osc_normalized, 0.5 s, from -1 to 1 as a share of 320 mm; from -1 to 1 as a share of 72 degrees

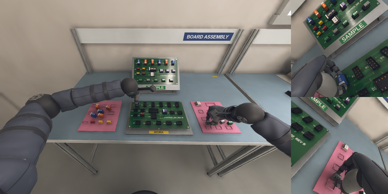R 514 -284 30, -1 0 -100, 99 11 -1, 2, tips 15 33 124, 16 57 126, 7 44 68, -9 40 60, -21 39 54. L 589 124 52, 0 0 -100, -99 -12 0, 15, tips 15 -25 124, 15 -66 125, 7 -45 63, -10 -43 56, -22 -42 51. Base. Camera 133 11 516, 73 10 -67, 13 -99 0

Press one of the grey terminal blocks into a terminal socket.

[-0.028, 0.174, 0.162, 0.000, 0.000, 0.000, 1.00, 0.000, 0.000, 0.000, 0.000, 0.000, 0.000, 0.000, 0.001, -0.010, -0.003, 0.002, -0.007, -0.002, 0.002, -0.007, -0.006, 0.010, 0.072, 0.000, 0.000, 0.000, 0.72, -0.001, 0.000, 0.002, -0.001, -0.003, 0.000, -0.002, 0.006, 0.036, 0.001, 0.008, 0.031, 0.001, 0.008, 0.024, 0.000, 0.000, 0.000]
